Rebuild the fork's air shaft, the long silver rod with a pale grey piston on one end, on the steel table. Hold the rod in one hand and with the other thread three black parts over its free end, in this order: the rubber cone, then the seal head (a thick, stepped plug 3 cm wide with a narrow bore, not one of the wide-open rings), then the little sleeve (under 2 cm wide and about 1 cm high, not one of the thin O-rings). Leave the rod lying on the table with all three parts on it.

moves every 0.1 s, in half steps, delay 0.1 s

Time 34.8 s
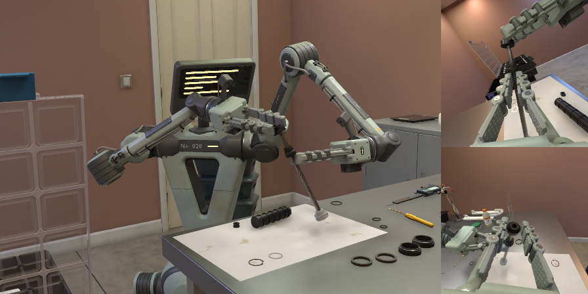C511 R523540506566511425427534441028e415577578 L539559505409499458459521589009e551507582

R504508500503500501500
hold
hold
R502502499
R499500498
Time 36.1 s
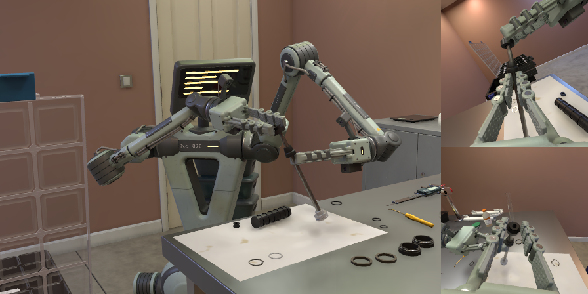C511 R523540506565511425427535441028e415577578 L539559505409499458459521589009e551507583

R500502500
R496494500501500502500
hold
hold
R500502500
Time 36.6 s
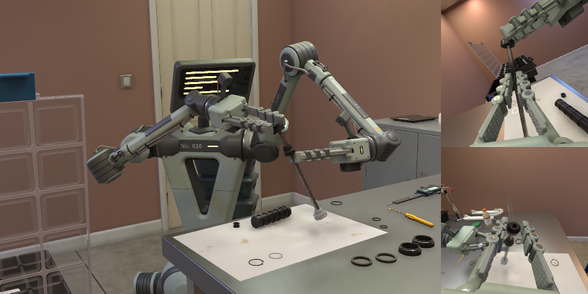C511 R523539506565512425427534441028e415576578 L538558505409499458459521589009e551507583

R501504502
R503506501
R503506498
hold
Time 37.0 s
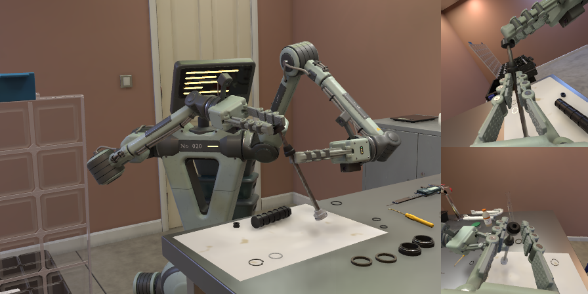C511 R523539506565511425427534441028e415576578 L539558505409499458459521589009e551507583

hold
R500500500
R498496501
hold
hold
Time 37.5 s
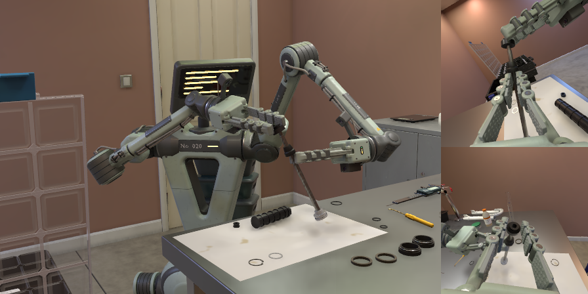C511 R523539506565512425427534441028e415576578 L538558505409499458459521589009e551507583

R503502501
R503504501
R503506501
R502504499
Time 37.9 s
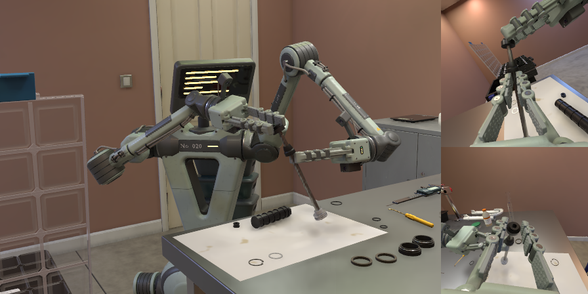C511 R523540506565512425427534441028e415576578 L538558505409498458459521589009e551507583

hold
hold
hold
R499500503498500501500
R500502504497500502500
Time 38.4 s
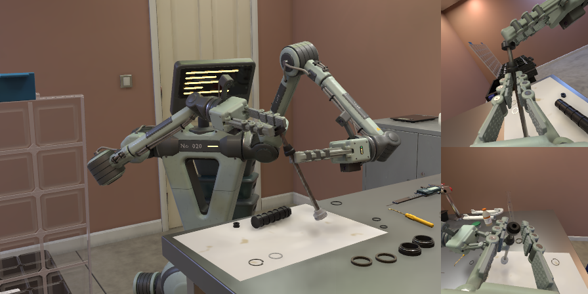C511 R523540506565512425427534441028e415577578 L538558505409499458459521589009e551507583

R502504503
R503506501499500498500
R502506499503498496500
R500506500504498495500
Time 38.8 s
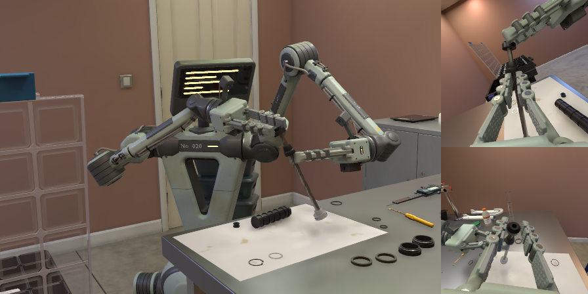C511 R524541507565510425427534441028e415578578 L538558505409499458459521589009e551507583

R501502502497502504500
R504500503491506512500
R504500503493504504500
R500502500499500494500
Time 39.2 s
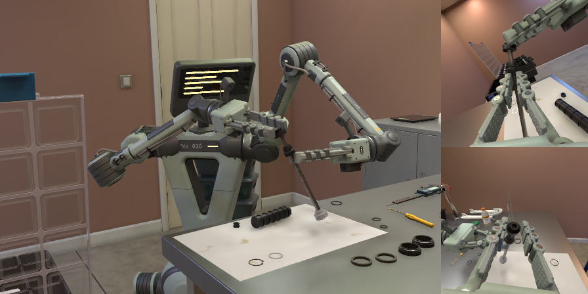C511 R524541507563510423424529441028e416578578 L539558505409499458459521589009e551507583

R500502496507496496500e496490500
R503498494512494505500
R504498495516494512500
R503500496514494513500
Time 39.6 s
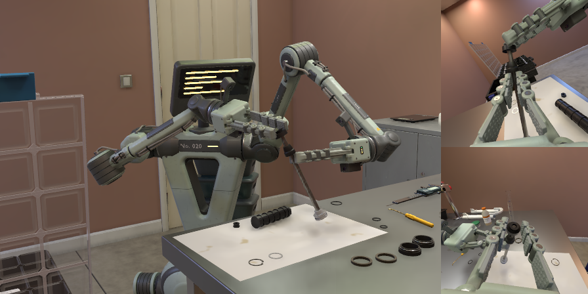C511 R525542506566515426426533441028e415573578 L539558505409498458458521588009e551507583

R502500499508496507500
hold
R500498500
hold
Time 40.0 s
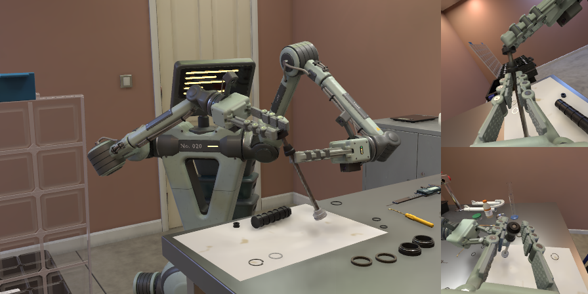C511 R525542506567522429426533441028e416570578 L538558505409498458459521589009e551507583

R500502500
R507516501
R512528500
R509520500
hold
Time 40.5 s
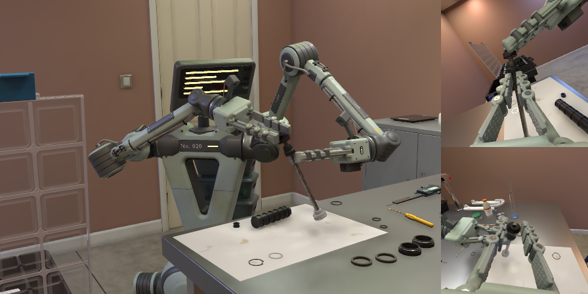C511 R526545506567522429426533441028e416573578 L538558505409499458459521589009e551507583

hold
R500500500500500500513
hold
hold
hold
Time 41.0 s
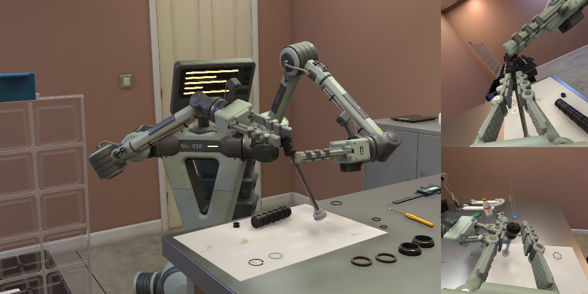C511 R527546506567522429426533441029e416573578 L538558505409499458459521589009e551507583

hold
hold
R498500501
R493502508
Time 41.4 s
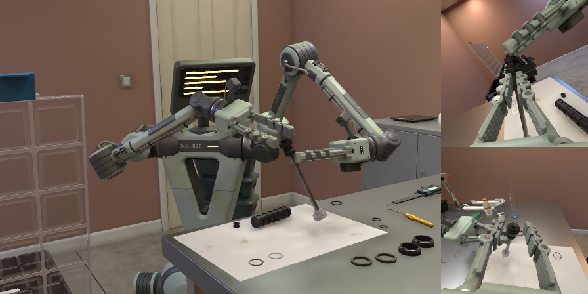C511 R527546506567522429426533441041e416573578 L538558505409499458459521589009e551507583

R486504517
R477508529502498503500
R469516540504498507500
R466526537504496511500
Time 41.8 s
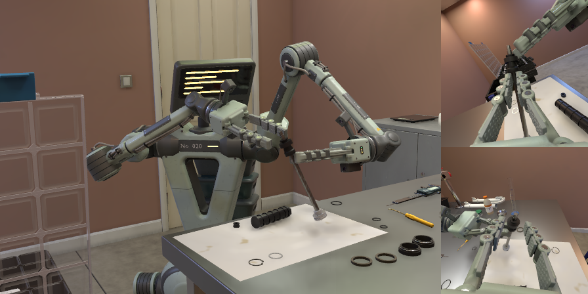C511 R522548512567524430426532441041e410574579 L538558505409499458459521589009e551507583

R466536530506492519500
R469546519512490525500
R471550514514490529497
R472552511512490530500
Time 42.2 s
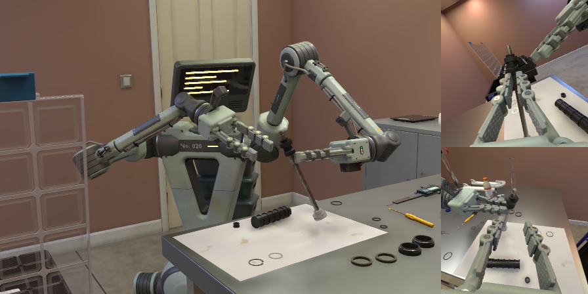C511 R514557517565541436425523438041e403572581 L538558505409499458459521589009e551507583

R472552511512488530500 L500500500
R471550509513488532500
R472550511513490532496
R470552512512490530500
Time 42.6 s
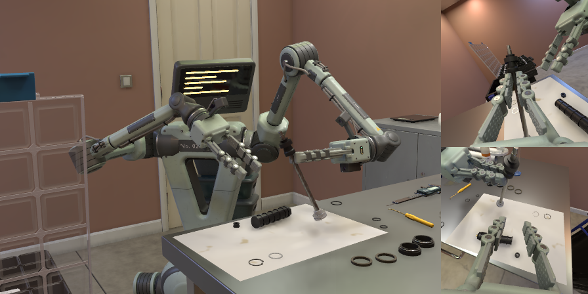C511 R508569519558561446427511433037e402568581 L538558505409499458459521589009e551507583

R470550512512488530500
R474546510511490528500
R480540509511492524500
R483528507508494518500
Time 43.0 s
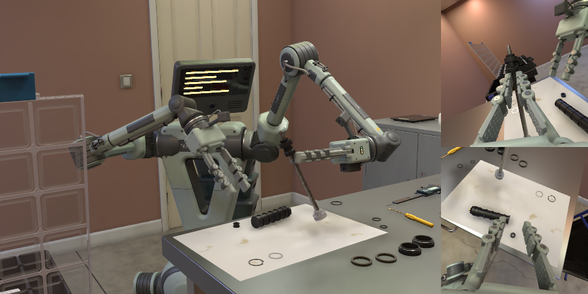C511 R502579522548576457431502428037e402566582 L538558505409499458459521589009e551507583

R490516503504496511500
R497506502
R498502501
hold
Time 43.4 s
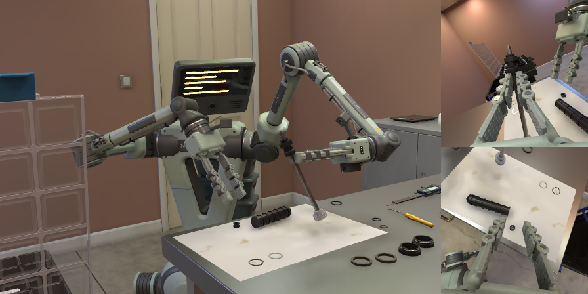C511 R501581522545579459432500427037e403565581 L538558505409499458459521589009e551507583

hold
R501512497
R503526496500500500497
R503542494
R505552493500500500490
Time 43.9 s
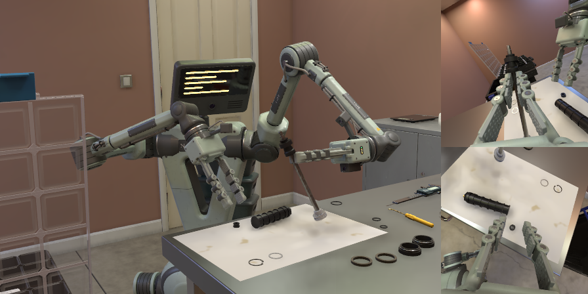C511 R501587522544580459432500427037e402568581 L538558505409499458459521589009e551507583

R504546495
R503536498500500500489
R501522497
R499512498
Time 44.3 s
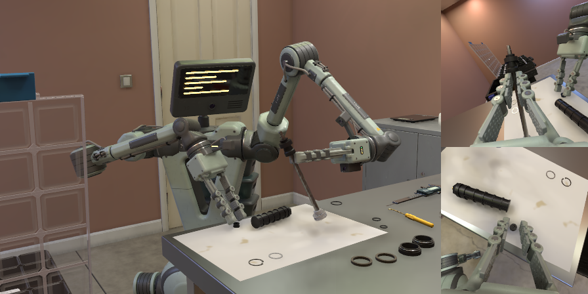C511 R502595521544580459432500427023e402573581 L538558505409499458459521589009e551507583

R500504500
hold
R500500500500500500477
R500500500
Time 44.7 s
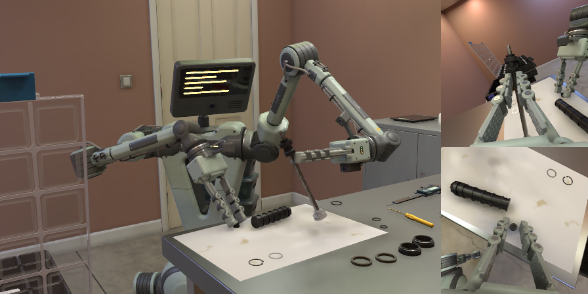C511 R502596521544580459432500427018e402573581 L538558505409499458459521589009e551507583

hold
hold
hold
hold
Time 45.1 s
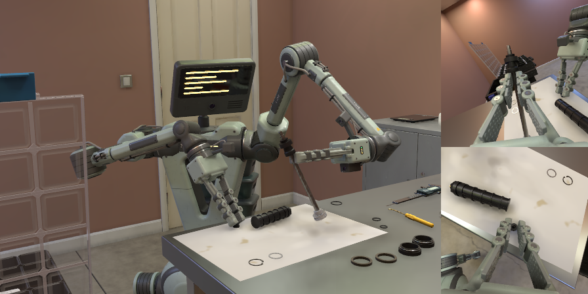C511 R502596521544580459432500427014e402573581 L538558505409499458459521589009e551507583

R500490500
R500480500
R503462501499500498500
R506446499499502494500
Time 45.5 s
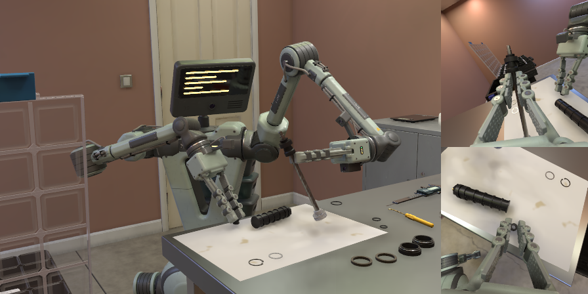C511 R502591521545579459432500427014e402571581 L538558505409499458459521589009e551507583

R510430497498506488500
R513422495495508482500
R519418494494510476500
R524416494492512470500
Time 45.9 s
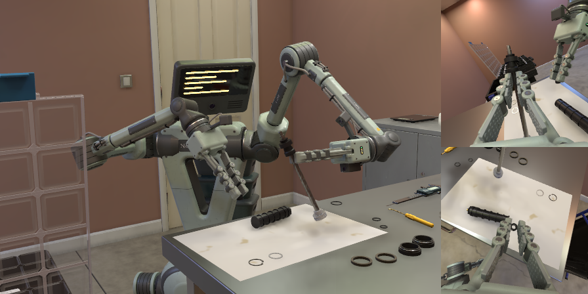C511 R505574520552571453428507431014e403566581 L538558505409499458459521589009e551507583

R524416494491512468500
R523416492492512470500
R524414494492510470500
R525416491492510470500
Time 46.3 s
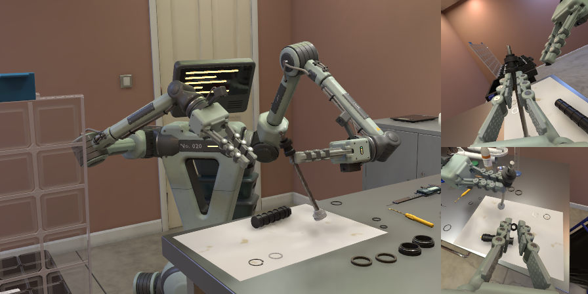C511 R511555518563555445426521437014e404564581 L538558505409499458459521589009e551507583

R525424488493510472500
R525434484494510476500
R524452477495508482500
R525468475496504489500
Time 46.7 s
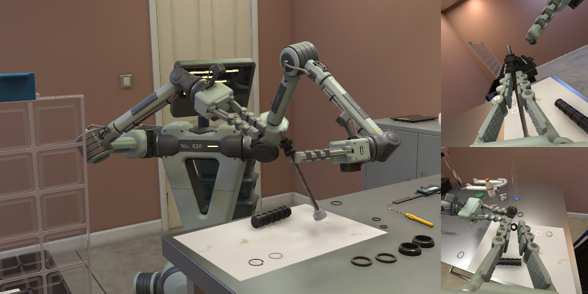C511 R516541514567541438426532441014e409561580 L538558505409499458459521589009e551507583

R518484479
R511494487
R503498494
hold
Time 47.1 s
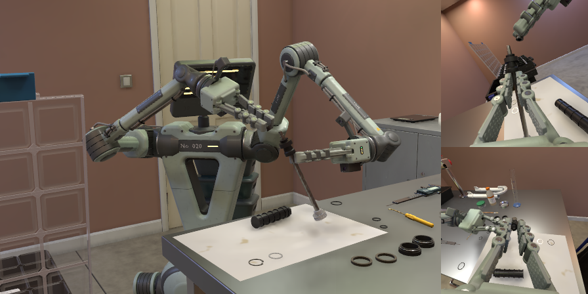C511 R519538511568539437426533441014e412560580 L538558505409499458459521589009e551507583

hold
R507498492
R512496484
R516496480501500502500
R516496480
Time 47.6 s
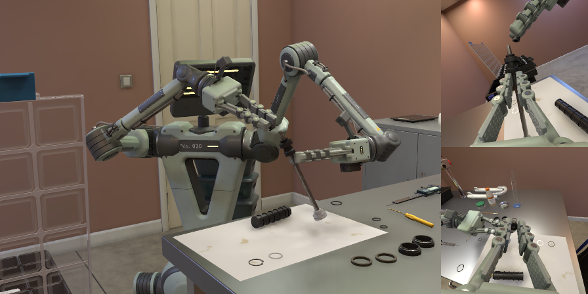C511 R521538509568539438426533441014e416559579 L538558505409499458459521589009e551507583

R513500486
R506504494
R502504499
hold
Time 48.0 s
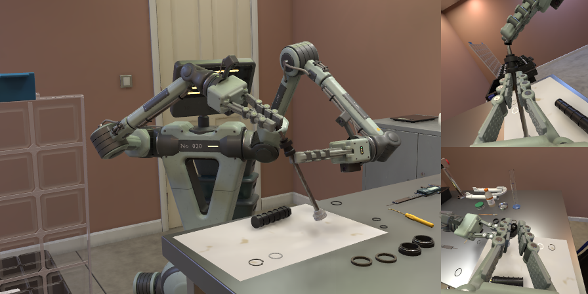C511 R523538506567540438426533441014e418558579 L538558505409499458459521589009e551507583

hold
R500502500
R501506502501500502500
R501506502
R503504501
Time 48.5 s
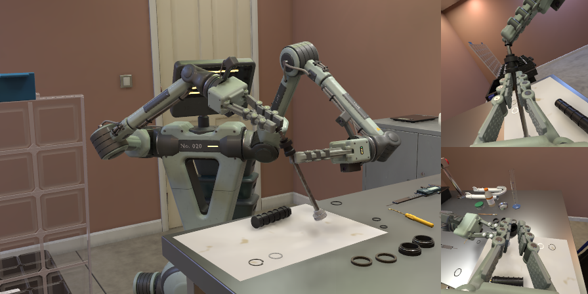C511 R523539506567540438426532441014e418558579 L538558505409499458459521589009e551507583

hold
R503502496
hold
R504500495504498503500
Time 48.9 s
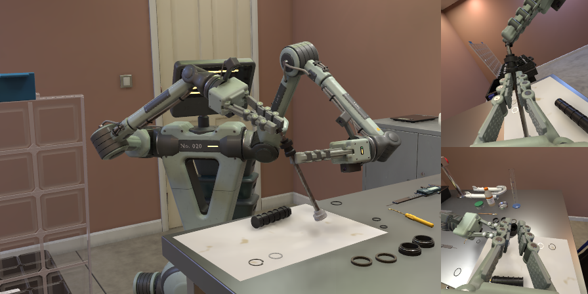C511 R524539506567540438426532441014e419559579 L539559505409499458458521588009e551507583

R503500494508496507500
R504500495512496509500
R503500496513496511500
R503500498513494511500
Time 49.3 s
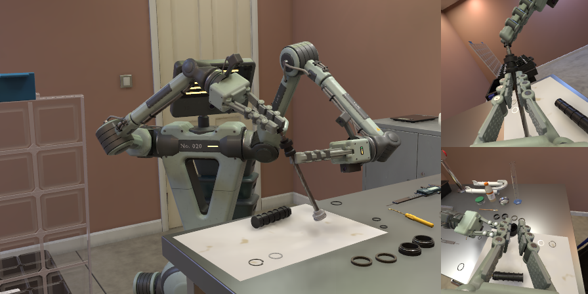C511 R524538505566550444426533441014e424554579 L539558505409499458458521588009e551507583

R503502496512496509500
R502502499509496509500
R501502502
hold
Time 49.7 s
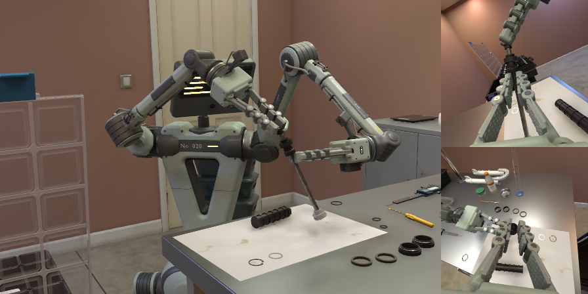C511 R524539505565557450426532441014e429550580 L538558505409499458459521589009e551507583

R500502500
hold
hold
hold
R501504502
